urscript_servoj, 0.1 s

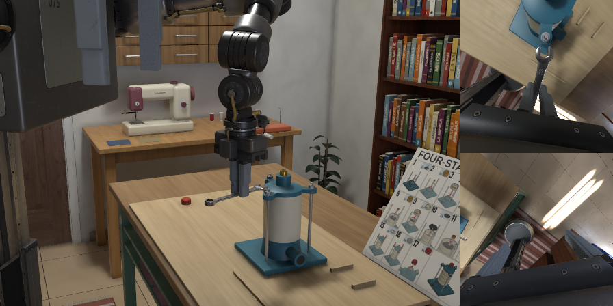R joints -19 135 29 111 -74 40 136, 425 -436 536, 0 0 -100, 0 -100 0, 110. L joints 101 13 -123 118 -58 -4 68, 421 119 227, 0 0 -100, 83 -56 0, 13. Torso joints 928. Base. Camera 622 -880 579, -21 94 -26, 98 22 0
servoj([-0.3354, 2.3617, 0.4994, 1.9358, -1.2907, 0.6913, 2.3740]) # right
rq_move(0) # right
servoj([1.7668, 0.2199, -2.1410, 2.0623, -1.0158, -0.0692, 1.1786]) # left
rq_move(224) # left
set_torso([0.928])
set_base([0.000, 0.000, 0.0000])

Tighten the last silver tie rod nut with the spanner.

servoj([-0.3367, 2.3634, 0.5007, 1.9354, -1.2899, 0.6919, 2.3756]) # right
servoj([1.7832, 0.2777, -2.1467, 2.0987, -1.0213, -0.0705, 1.1663]) # left
rq_move(229) # left
set_base([0.000, 0.000, -0.0001])
